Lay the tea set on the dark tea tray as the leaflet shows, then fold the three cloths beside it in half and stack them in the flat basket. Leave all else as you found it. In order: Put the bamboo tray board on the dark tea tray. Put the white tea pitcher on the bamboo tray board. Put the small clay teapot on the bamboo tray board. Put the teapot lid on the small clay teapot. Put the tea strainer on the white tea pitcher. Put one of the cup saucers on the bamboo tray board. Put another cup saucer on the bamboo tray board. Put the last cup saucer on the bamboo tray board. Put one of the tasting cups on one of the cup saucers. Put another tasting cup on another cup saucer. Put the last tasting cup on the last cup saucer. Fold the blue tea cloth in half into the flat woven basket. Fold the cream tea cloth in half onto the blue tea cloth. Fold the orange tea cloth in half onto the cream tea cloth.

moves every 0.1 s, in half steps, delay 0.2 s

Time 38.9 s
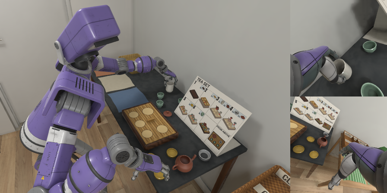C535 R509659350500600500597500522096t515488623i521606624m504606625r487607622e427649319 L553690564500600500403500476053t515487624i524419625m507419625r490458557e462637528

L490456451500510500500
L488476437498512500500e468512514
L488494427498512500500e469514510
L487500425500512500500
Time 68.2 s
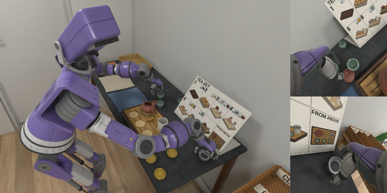C535 R587705412499600500595501469080t515499624i524594625m507594625r490540566e500651377 L525690530500600500405500469015t515475624i516432625m506457573r490460565e428649537

R500504500 L500518500500494500500t500501500i499500500m500499500r501500500
L500508500t500502501r500501500
Lm500500502r500500501
hold
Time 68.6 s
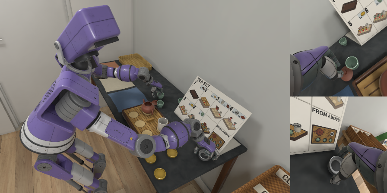C535 R587706412500600500595500469080t515499624i524594625m507594625r490540566e500651377 L525696530500600499407500463010t515471623i515435624m506456573r490460565e428652534

L500500500
Rt500503500i500497500m500497500
Rt500505500i500495500m500495500
Ri500495500
Rt500505500i500495500m500495500
Rt500505500i500495500m500495500
Ri500495500m500495500
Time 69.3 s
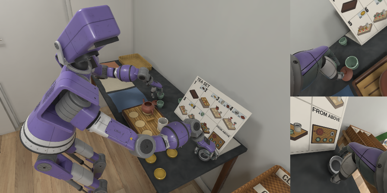C535 R587707412500600500595500469071t515504624i524590625m507590625r490540566e500651377 L525696530500600500407500463016t515475624i515432625m506456575r490460566e428652534

Rt500504500i500495500m500495500
Rt500504500i500495500m500495500
Rt500504500i500495500m500495500
Rt499500500i500499500m499500500
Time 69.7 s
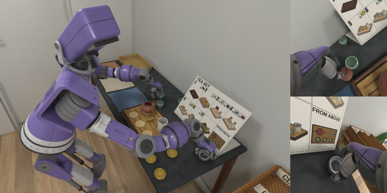C535 R587707412500600500595500469060t515508624i524584625m507583625r490540566e500651377 L525696530500600500407500463016t515475624i515432625m506456575r490460566e428652534

Rt500505500i499498500m500499500
Rt500510500i499497500m500497500r500500497
Rt501513499i499495500m500495499
Rr500500497
Rt501512499i500493500m500493499r500500497
hold
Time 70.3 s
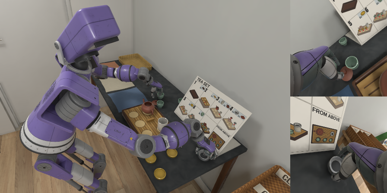C535 R587707412500600500595500469058t515510624i524583625m506583625r490540563e500651377 L525696530500600500407500463016t515475624i515432625m506456575r490460566e428652534

Rr500500497
Rr500501497
R500492500500498500500
R500482500t500512499r500501497
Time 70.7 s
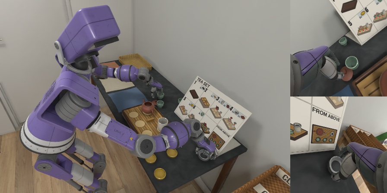C535 R587707412500600500595500469058t515510624i524583626m506582625r490540559e500651377 L525696530500600500407500463016t515475624i515432625m506456575r490460566e428652534

R500470500500498500500
R498460500500496500500
R498446500500496500500r500501499
R498434500500496500500
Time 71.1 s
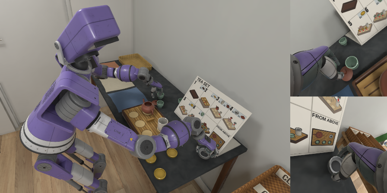C535 R587702412500600500596500470058t515510624i524582626m506582625r490541557e500650376 L525696530500600500407500463016t515475624i515432625m506456575r490460566e428652534

R497430503500494500500
R495428503500492500500
R486430510500488500500
R474436519500486502500e508486482
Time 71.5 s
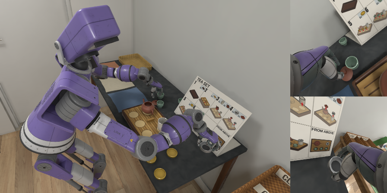C535 R586686412500600500597500475058t515510624i524582626m506582625r490542556e502647372 L525696530500600500407500463016t515475624i515432625m506456575r490460566e428652534

R462450528500482502500
R453466534500478500500
R446480540498476500500
R443492543499476502500
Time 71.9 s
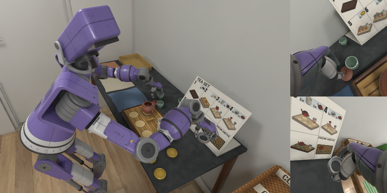C535 R579675417500600500599500486058t515510624i524582626m506582625r490542556e503646369 L525696530500600500407500463016t515475624i515432625m506456575r490460566e428652534

R441500546500476502500
R441500544500476502500
R441500544500476500500
R443500543500476500500
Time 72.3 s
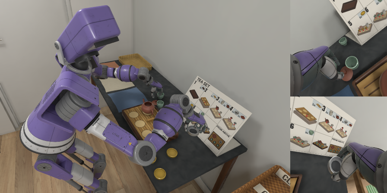C535 R567674426500600500600500504058t515510624i524582626m506582625r490542556e500649367 L525696530500600500407500463016t515475624i515432625m506456575r490460566e428652534

R443500543500476502500
R439500546500474502500e494506501
R443500543500476502500
R443500543500476502500
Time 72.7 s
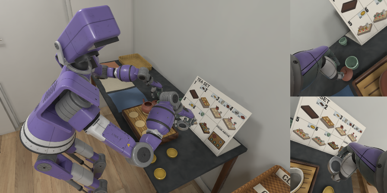C535 R554674436500600500597500522058t515510624i524582626m506582625r490542556e498652368 L525696530500600500407500463016t515475624i515432625m506456575r490460566e428652534

R441502544500476500500
R441500544500476500500
R447500542500478502500
R448502540500478502500
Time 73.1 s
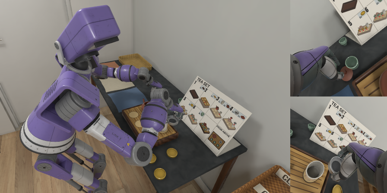C535 R541674446501600499592500540057t515510624i524582626m506582625r490542556e497654369 L525696530500600500407500463016t515475624i515432625m506456575r490460566e428652534

R462510528500484500500
R472518519500490500500
R488520509
R497518503500498500500
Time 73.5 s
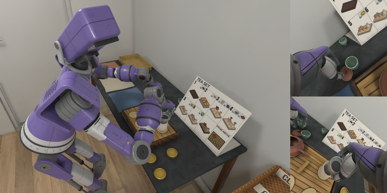C535 R532675453500600500585500552057t515510624i524582626m506582625r490542556e495656373 L525696530500600500407500463016t515475624i515432625m506456575r490460566e428652534

R500510500
hold
hold
R500502500
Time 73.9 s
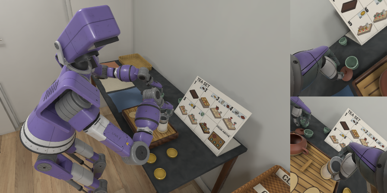C535 R531678454500600499585500553057t515510624i524582626m506582625r490542556e494657373 L525696530500600500407500463016t515475624i515432625m506456575r490460566e428652534

R500504500502500501500
R498506500
R498508500
R499508502
R500508502
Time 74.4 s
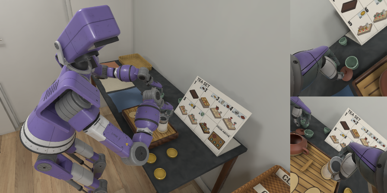C535 R530679454500600501585500553057t515510624i524582626m506582625r490542556e493658372 L525696530500600500407500463016t515475624i515432625m506456575r490460566e428652534

R500508500
R500508500
R500508500
R500508500
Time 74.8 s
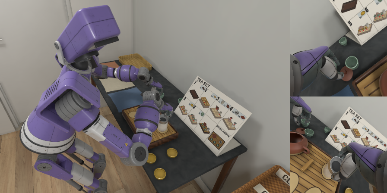C535 R530681454499600500585500553057t515510624i524582626m506582625r490542556e493659372 L525696530500600500407500463016t515475624i515432625m506456575r490460566e428652534

R500508500
R500508500
R500510500
R500500500
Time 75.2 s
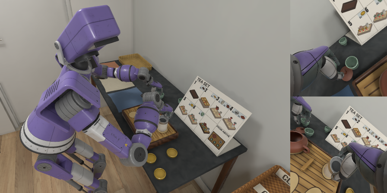C535 R531682454500600501585500553057t515510624i524582626m506582625r490542556e492659372 L525696530500600500407500463016t515475624i515432625m506456575r490460566e428652534

hold
hold
hold
Rt502512500i498494499r500501500
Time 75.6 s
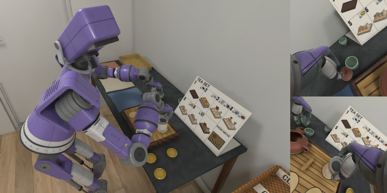C535 R531683455500600501585500553057t515510624i524582626m506582625r490542556e492659372 L525696530500600500407500463016t515475624i515432625m506456575r490460566e428652534

hold
Rt501508500i499496500m500496500
R500500498t500503500i500499500m500499500r500499500
Rt499500499i501501500m500501500
R500500500t499499500i501501500m500501500
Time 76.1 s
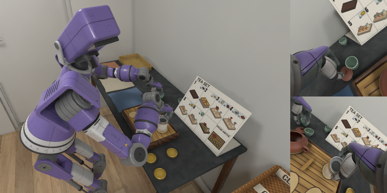C535 R531682454500600500585500553058t516510625i523582626m506582626r490543556e492659372 L525696530500600500407500463016t515475624i515432625m506456575r490460566e428652534

Rt499498500i500502500m500502500
Rt500498500i500503500m500503500
Rt500494500i500507500m500506500r500499502
Rt500494500i500508500m500508500r500499505
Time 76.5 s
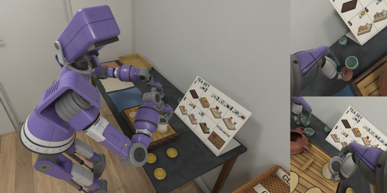C535 R531683454500600501585500553061t515508624i524583626m506584626r490542556e492659372 L525696530500600500407500463016t515475624i515432625m506456575r490460566e428652534

Rr500499505
Rr500499506
Rr500499505
Rr500499504
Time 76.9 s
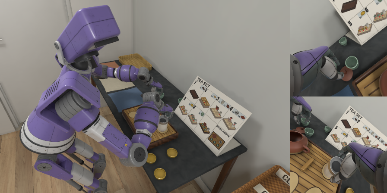C535 R531682454500600501585500553075t515502624i524591626m506592626r490541560e492659372 L525696530500600500407500463016t515475624i515432625m506456575r490460566e428652534

hold
Rr500500501
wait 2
R500498500
R500486500
R500472498
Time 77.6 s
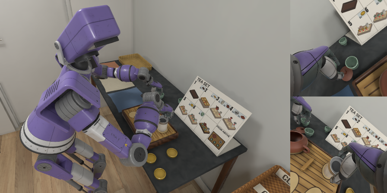C535 R531682454500600501585500553076t515501624i524592626m506593626r490540566e492659372 L525696530500600500407500463016t515475624i515432625m506456575r490460566e428652534

R502454493500498498500
R506448484500494498500
R513468462500490500500
R520488439500484500500
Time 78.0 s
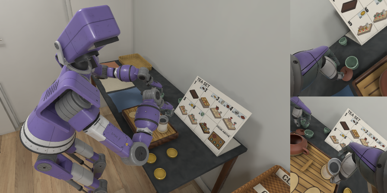C535 R531677454500600500584499554076t515501624i524592626m506593626r490540566e494657372 L525696530500600500407500463016t515475624i515432625m506456575r490460566e428652534

R524500430498482500500
R526504430500482500500
R524506430500482502500
R523506428500482502500
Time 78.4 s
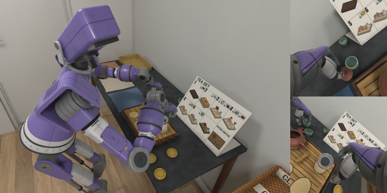C535 R534672442501600500578499562076t515501624i524592626m506593626r490540566e494654361 L525696530500600500407500463016t515475624i515432625m506456575r490460566e428652534

R526506430500482500500
R524514432500482500500
R520530441500484500500
R517548452500488500500
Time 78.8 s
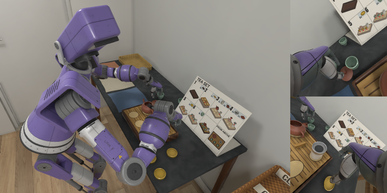C535 R540674425500600500568500574076t515501624i524592626m506593626r490540566e490649343 L525696530500600499407500463016t515475624i515432625m506456575r490460566e428652534

R509560471500494500500
R505570486500496500500
R501572496
R500566500e486514503
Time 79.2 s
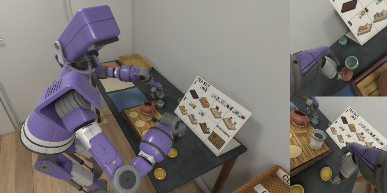C535 R543683417500600500562499578076t515501624i524592626m506593626r490540566e486649339 L525696530500600500407500463016t515475624i515432625m506456575r490460566e428652534

R500554500
R500544500
R498532500
R500520500
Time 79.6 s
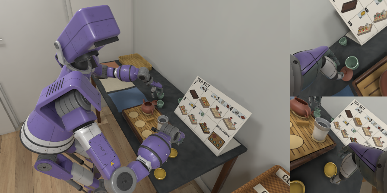C535 R543697416500600500561499579076t515501624i524592626m506593626r490540566e482652339 L525696530500600500407500463016t515475624i515432625m506456575r490460566e428652534

R500510500
hold
hold
L500510500
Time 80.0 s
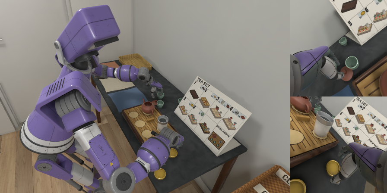C535 R543702416500600500561499579076t515501624i524592626m506593626r490540566e481654340 L525696530500600500407500463016t515475624i515432625m506456575r490460566e428652534

L500522500
L500528500
L500530500
L500530500
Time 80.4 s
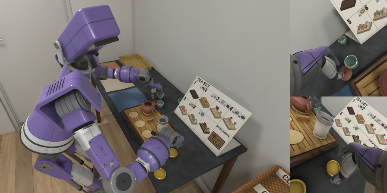C535 R543702416500600500561499579076t515501624i524592626m506593626r490540566e481654340 L525700530500600500407500463016t515475624i515432625m506456575r490460566e427653533

L500526500
L500520500
L500512500
L500506500
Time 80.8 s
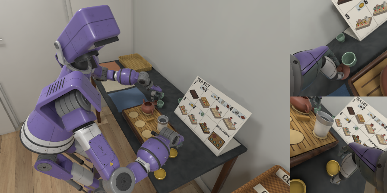C535 R543702416500600500561499579076t515501624i524592626m506593626r490540566e481654340 L525705530500600500407500463016t515475624i515432625m506456575r490460566e427655532

hold
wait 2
Lt500494500i500504500
hold
Li500504500
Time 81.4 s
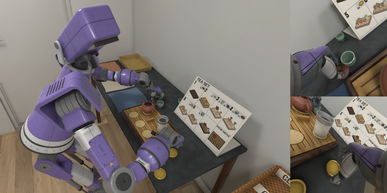C535 R543702416501600500561499579076t515501624i524592626m506593626r490540566e481654340 L525706530500600500407500463015t515475624i515432625m506456575r490460566e427655531

Lt500495500i501504500
Lt500496500i501504500
Lt500496500i501504500
Lt500495500i500504500
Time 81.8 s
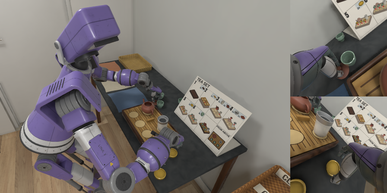C535 R543702416501600500561499579076t515501624i524592626m506593626r490540566e481654340 L525706530500600500407500463007t515469624i515436625m506457574r490460566e427655531

Lt499500500i500504500
Lt500497499i500503499m500500499
Lt501493497i501506497m500500497r500500497
Lt501491497
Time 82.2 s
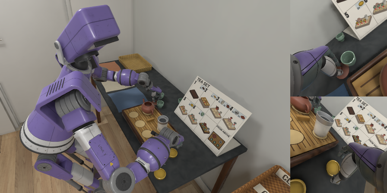C535 R543702416501600500561499579076t515501624i524592626m506593626r490540566e481654340 L525706530500600500407500463003t515466625i516439626m506457575r490460566e427655531

Li501507498m500500497r500500497
Lm500500497r500500497
Lm500500497
Lm500500497r500500497
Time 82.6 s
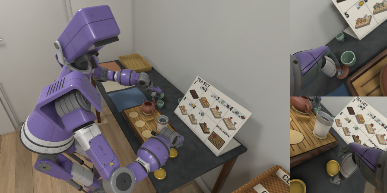C535 R543702416500600500561499579076t515501624i524592626m506593626r490540566e481654340 L525706530500600500407500463002t515465624i516440625m506456572r490460563e427655531

L498498500500498500500
L499496502m500500497r500499498
L495496505
L492496510
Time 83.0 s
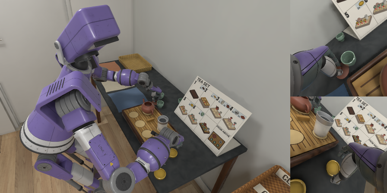C535 R543702416500600500561499579076t515501624i524592626m506593626r490540566e481654340 L525706530500600500407500462002t515465624i516440625m506456568r490460559e427655531

L491496513m500499498r500499498
L491494513
L492490510
L495484505
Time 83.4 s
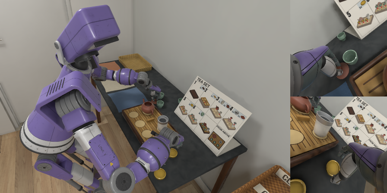C535 R543702416501600500561499579076t515501624i524592626m506593626r490540566e481654340 L523705532500600500407500462002t515465624i516440625m507456566r490458558e426654532

L497480503
L499480502
L498482500
L500482500
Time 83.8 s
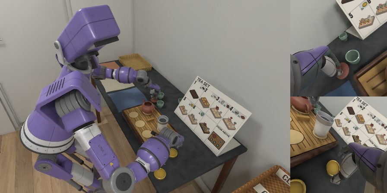C535 R543702416500600500561499579076t515501624i524592626m506593626r490540566e481654340 L522702533500600500407500462002t515465624i516440625m507455565r490458557e424653534

L500484500
L500490500
L500494500
hold
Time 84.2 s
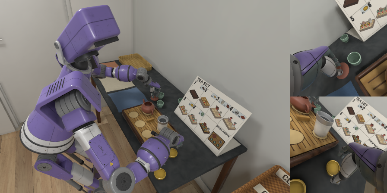C535 R543702416500600500561499579076t515501624i524592626m506593626r490540566e481654340 L522698533500600500407500462002t515465624i516440625m507455565r490458557e424651535

hold
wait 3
L500494500
L500486500502502500500
L500478498
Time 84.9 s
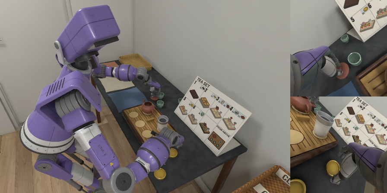C535 R543702416501600500561499579076t515501624i524592626m506593626r490540566e481654340 L522698534500600500407500462002t515465624i516440625m507455565r490458557e424651535

L497472497500504502500
L497462497
L499454496500506500500
L498452492500508500500
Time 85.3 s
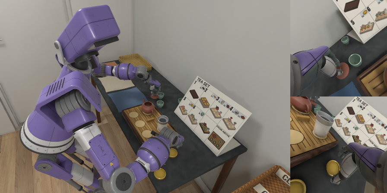C535 R543702416500600500561499579076t515501624i524592626m506593626r490540566e481654340 L522693533500600500407500464002t515465624i516440625m507455565r490458557e425650536

L497452488500508500500
L493454481500510500500
L491460471500514500500
L488470462498516500500
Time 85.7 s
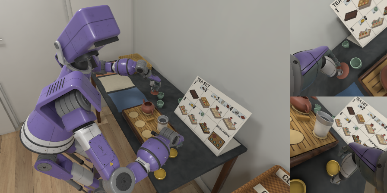C535 R543702416500600500561499579076t515501624i524592626m506593626r490540566e481654340 L521683532500600501405500468002t515465624i516440625m507455565r490458557e425646539

L485482458498516500500
L484492452500518500500
L486496452500518500500
L484500451500516502500
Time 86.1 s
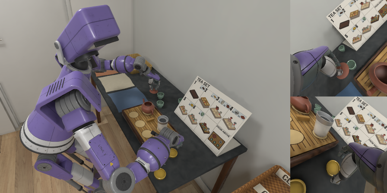C535 R543702416500600500561499579076t515501624i524592626m506593626r490540566e481654340 L519676524500600500402500479002t515465624i516440625m507455565r490458557e424643541

L484500451500516502500
L484500451498516500500
L483500449498518500500
L485500450500518500500
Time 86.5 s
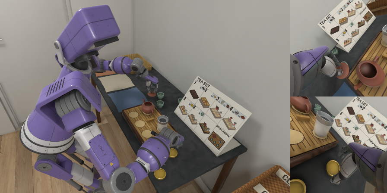C535 R543702416500600500561499579076t515501624i524592626m506593626r490540566e481654340 L515676512500600501400500493002t515465624i516440625m507455565r490458557e423644540

L486500452500516500500
L484500454500516500500
L485502456498516500500
L490506467498512500500
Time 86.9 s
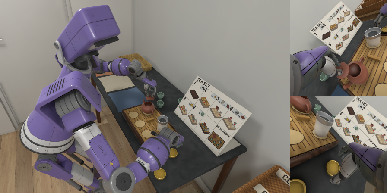C535 R543702416500600500561499579076t515501624i524592626m506593626r490540566e481654340 L511676501500600501400500506002t515465624i516440625m507455565r490458557e423646539

L494512477
L497514488500504500500
L500512498
hold
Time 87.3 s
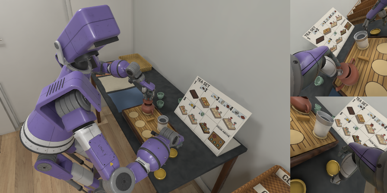C535 R543702416500600500561499579076t515501624i524592626m506593626r490540566e481654340 L509678495500600500401500513002t515465624i516440625m507455565r490458557e423647538

L500502500
hold
hold
hold
L500502500
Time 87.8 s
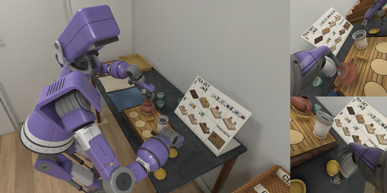C535 R543702416501600500561499579076t515501624i524592626m506593626r490540566e481654340 L509679495500600500401500514002t515465624i516440625m507455565r490458557e423648538

L500504498
L500506498
L500506500
L500506500
L500506500
